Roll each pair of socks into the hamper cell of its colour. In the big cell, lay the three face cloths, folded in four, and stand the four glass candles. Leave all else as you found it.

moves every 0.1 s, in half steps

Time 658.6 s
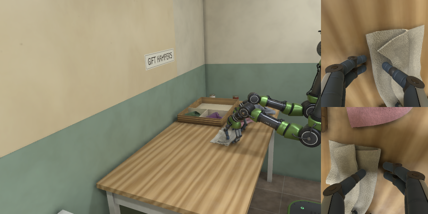C517 R613676658486599502598514486035t500474645i512526647m488526647e719641632 L593676620490599512437484576031t500524646i512476647m488476647e672641542

R502508499
hold
hold
Lm500500499
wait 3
R501498498499500498500t500505500i500495500m500495500 L501500498498500499500t500495500i500506500m500504500
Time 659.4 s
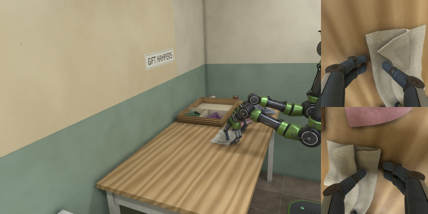C517 R613677658486599502598514486035t500473645i512526647m488526647e720641632 L592676620490599512437484576031t500524646i512476647m488476646e672641542

R502500499499500496500
R502500499499498498500t500505500i500495500m500495500 L503500497t500495500i500506500
R504500499t500505500i500495500m500495500 L503500497502502501500t500495500i500506500m500504501
R504498499501498504500t500505500i500495500m500495500 L505500496t500495500i500506500m500504501
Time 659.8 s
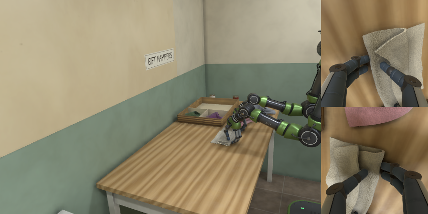C517 R613677658487599502598513486024t500479645i512520647m488520647e719641632 L593677620490599512437485576021t500519646i512483647m488480646e672641542

R506498498502498506500t500505500i500495500m500495500 L505500496505502505500t500495500i500506500m500505500
R506500498502498508500t500505500i500495500m500495500 L505500496508502506500t500494500i500506500m500506500
R506500498500498508500t500505500i500495500m500495500 L505500496508502508500t500494500i500506500m500506500
R506500498501498510500t500505500i500495500m500494500 L503500495510502507500t500494500i500506500m500506500
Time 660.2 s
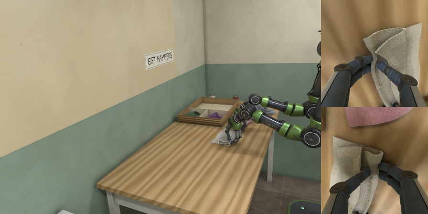C517 R613677658484599502598517487014t500484646i512515647m488515647e722642631 L593677619488598515438480576009t500514646i512489647m488487647e674642540

R506500498501498510500t500506500i500494500m500494500 L505500495511502509500t500494499i500507499m500506499
R506500498502498514500t500506500i500494500m500494500 Lt500493499i500507499m500506499
R506500498502498514500t500507499i500494499m500494499 L501500498505500505500t500498499i500508499m500506500
R504500499501498512500t500502499i500493499m500493499 Li500508499m500506500
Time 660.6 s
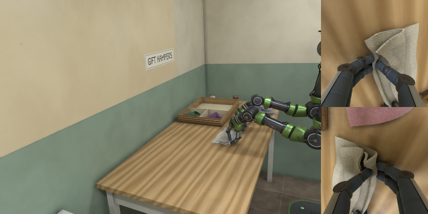C517 R614676658477597503597523489006t500487647i512511648m488510647e725642630 L593677619484597520440474576004t500512647i512492648m488491647e676643538

Ri500492499m500493499 L500500500i500503498m500507499
Ri500492499m500494500 Lm500508498
Ri500491499m500493500 Lt500492497i500507497m500505498
Rt500506498i500494497m500496498 Lt500486494i500512495m500508495
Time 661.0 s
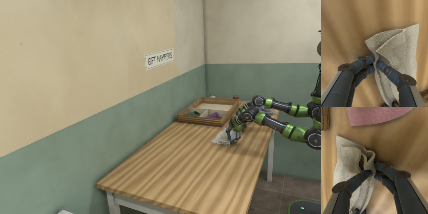C517 R614677658474597503596526489004t500485647i512508649m488504648e727643630 L593677619484596521440474575003t500514647i512493648m488494648e676643538

Rt500513495i500490495m500492496 Lt500481491i500517493m500512493
Rt500519492i500486493m500488494 Lt500480490m500513493
Rt500520491i500485493m500486493 Lt500481491
hold
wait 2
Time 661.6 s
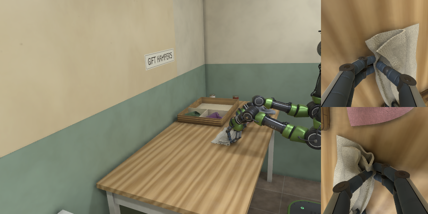C517 R614677658474597503596526489000t500488646i512505647m488504647e727643630 L593677619484596521440474575001t500513646i512494648m488495646e676643538

R502490499 L501490498
R500478500 L499480498
R496462501499500496500 L493464498498500499500
R490450501500500494500 L487452499495502495500
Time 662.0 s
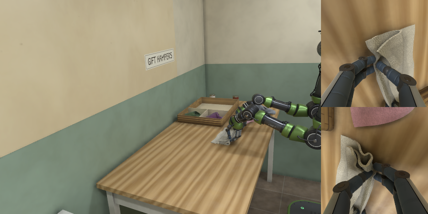C517 R614673658475597503596525489000t500488646i512505647m488504647e726643630 L593673619484597520440474576001t500512646i512494648m488495646e676643538

R485444500499498490500 L483444499492502494500
R483442499499498488500 L479442498490504493500
R481440499499498488500 L478442496490504493500
R481438499499498488500 L476440496490504493500i500516492
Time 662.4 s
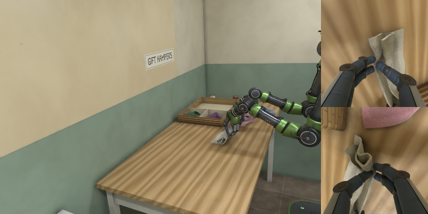C517 R611664658481598502598519490000t500488646i512505647m488504647e719641632 L589665619488598515440481578001t500512646i512494648m488495646e670641543

R479440500499498488500 L476440496490504493500
R479440500499498488500 L476440496490502493500
R477442500501498487500 L474442497492502492500
R477442498501500487500 L474442497492502492500
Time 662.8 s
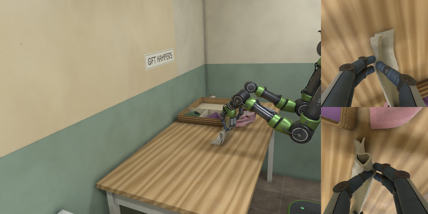C517 R607655658487599501599513491000t500488646i512505647m488504647e709639635 L585655618492599510441487580001t500512646i512494648m488495646e662639548

R475442499499500490500 L474442497492502494500
R475442499499500490500 L474442497492500494500
R475442499499498490500 L474442497492500494500
R475442499499498490500 L474442495490500494500
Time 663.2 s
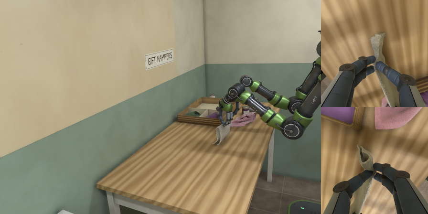C517 R603646657493600501599507491000t500488646i512505647m488504647e699634637 L581647618496600506441493581001t500512646i512494648m488495646e654635554

R475442501499498490500 L474442495490502494500
R475444501499498490500 L474444495492502494500
R480452502502498491500 L476452496493502496500
R484462502500498494500 L482462497495500495500
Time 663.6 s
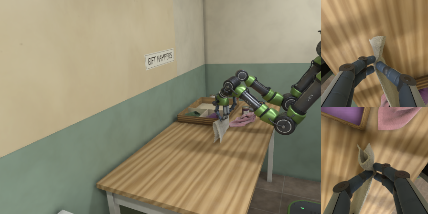C517 R599638657498600500600502493000t500488646i512505647m488504647e689629639 L577638618499600501442498581001t500512646i512494648m488495647e647630559

R492476502501498496500 L489474497
hold
hold
hold
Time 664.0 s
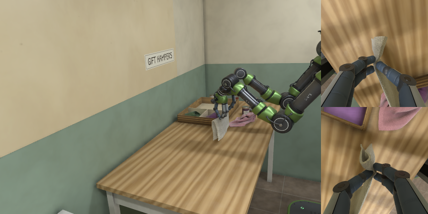C517 R598636657500600500600500493000t500488646i512505647m488504647e686627639 L576636618500600500442500581001t500512646i512494648m488495647e644628560

hold
hold
hold
hold
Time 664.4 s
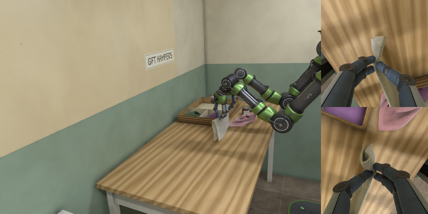C517 R598636657500600500600500494000t500488646i512505647m488504647e686627639 L576636618500600500442500581001t500512646i512494648m488495647e644628560

hold
hold
hold
hold
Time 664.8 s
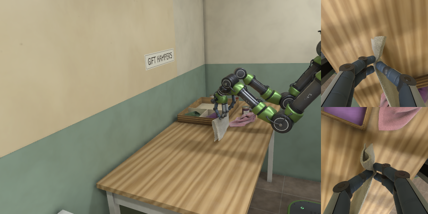C517 R598636657500600500600500494000t500488646i512505647m488504647e686627639 L576636618500600500442500581001t500512646i512494648m488495647e644628560

hold
hold
hold
hold
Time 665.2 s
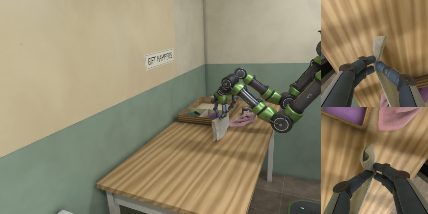C517 R598636657500600500600500494000t500488646i512505647m488504647e686627639 L576636618500600500442500581001t500512646i512494648m488495647e644628560

hold
hold
hold
hold
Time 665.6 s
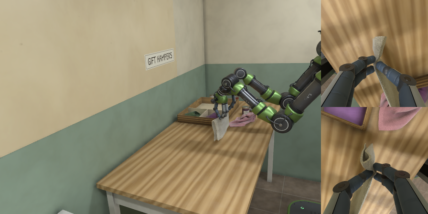C517 R598636657500600500600500494000t500488646i512505647m488504647e686627639 L576636618500600500442500581001t500512646i512494648m488495647e644628560

hold
hold
hold
hold
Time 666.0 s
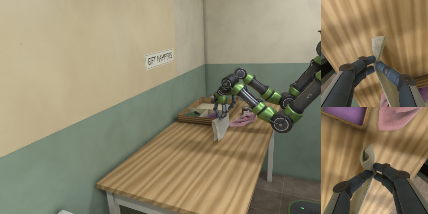C517 R598636657500600500600500494000t500488646i512505647m488504647e686627639 L576636618500600500442500581001t500512646i512494648m488495647e644628560

hold
hold
hold
hold
hold
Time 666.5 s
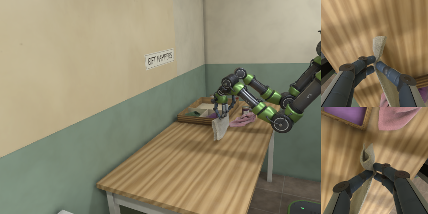C517 R598636657500600500600500494000t500488646i512505647m488504647e686627639 L576636618500600500442500581001t500512646i512494648m488495647e644628560

hold
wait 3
R504508501501500502500 L503508497501500502500
R504516499 L505518495503500503500
R508530498499498504500 L509530493
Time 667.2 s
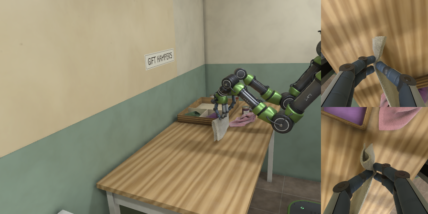C517 R598636657499600500600501494000t500488646i512505647m488504647e687628639 L576637617500600501442499581001t500512646i512494648m488495647e645629560

R512540497500496506500 L512540490505500505500
R521544494501496510500 L518544489508500506500
R529544492502498514500 L525544485510498507500
R534542488502498514500 L530542481511498509500
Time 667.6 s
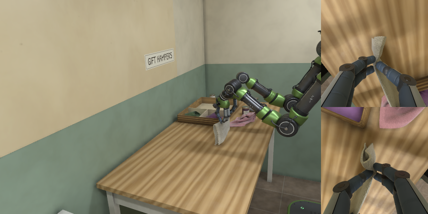C517 R600643656495600500600505495000t500488646i512505647m488504647e693632637 L578643616497600505442495581001t500512646i512494648m488495646e650633556

R536540488500500515500 L533540478511498509500
R537540485500500515500 L533538478511498509500
R537538485500500515500 L533538478511498509500
R539540485502498514500 L535538478511498509500
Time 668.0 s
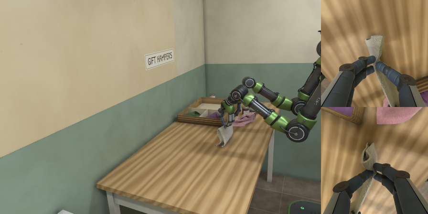C517 R605649653487599500599513496000t500488646i512505647m488504647e704637635 L583649613492599511441487580001t500512646i512494648m488495646e659638549

R539538485502498514500 L535538478511498509500
R539538483502498516500 L535538478513498509500
R537538483500500515500 L535540478513498509500
R537540483500500515500 L535540478511498509500
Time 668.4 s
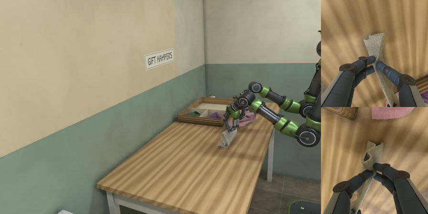C517 R610655650479598501598521497000t500488646i512505647m488504647e716641632 L588655611488598517441479578001t500512646i512494648m488495646e669641541

R537540483500500515500 L535540478511498509500
R539540483500498515500 L535538478511498509500
R539538483500498515500 L535538478511498509500
R539538483501498512500 L535536476510498507500
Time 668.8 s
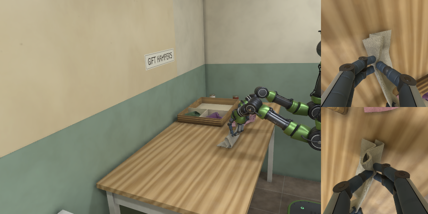C517 R615661648472596501596528497000t500488646i512505647m488503647e727643629 L594661608483596523442472576001t500512646i512495648m488495646e679643534

R538538481501500510500 L535538476508498508500
R536538481501500510500 L535538478508500506500
R537536483501500510500 L535536478506500507500
R539536483501500510500 L535536478506500507500
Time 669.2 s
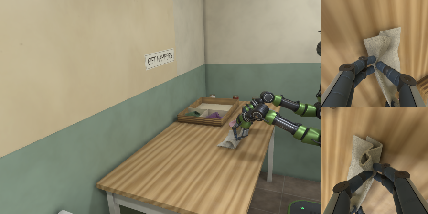C517 R621667644467594501594533498000t500488646i512505647m488503647e737643627 L599667604480594527443466575001t500512646i512495647m488495646e688643528

R539536483500500508500 L535536478506500507500
R539538483500500508500 L537536477508500506500
R539536483500500508500 L535536478507500504500
R533532485500500508500 L531532479507500504500
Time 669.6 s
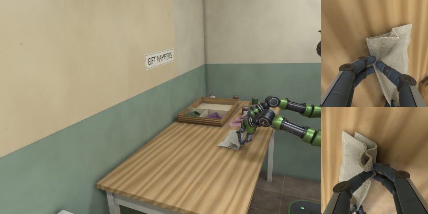C517 R626672642462593501593538498000t500488646i512505647m488503647e747643625 L604672601477592530444462574001t500513646i512495647m488495646e696642522

R528526488500500508500 L524524483505498505500
R519516493 L515516487
hold
R508504500 L505504495
